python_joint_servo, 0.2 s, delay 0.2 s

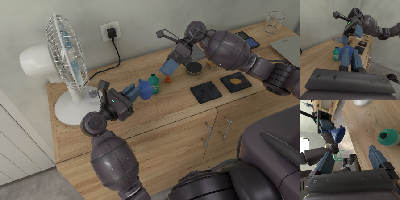R joints 65 17 -29 80 -88 82 -5, 634 93 169, -31 79 -52, 70 -18 -69, 94. L joints 22 11 24 116 92 -80 124, 569 237 187, 44 -90 1, -90 -44 -4, 10. Torso joints 188. Camera 76 340 745, 60 -19 -77, -36 -93 -5
right.servo_j([1.129, 0.303, -0.514, 1.395, -1.538, 1.434, -0.079])
right.gripper.move(0.094)
left.servo_j([0.392, 0.190, 0.421, 2.027, 1.597, -1.388, 2.163])
left.gripper.move(0.010)
torso.move(0.188)

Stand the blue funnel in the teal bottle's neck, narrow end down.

right.servo_j([1.024, 0.237, -0.427, 1.469, -1.450, 1.314, -0.009])
left.servo_j([0.426, 0.111, 0.479, 1.938, 1.853, -1.423, 2.015])
left.gripper.move(0.009)
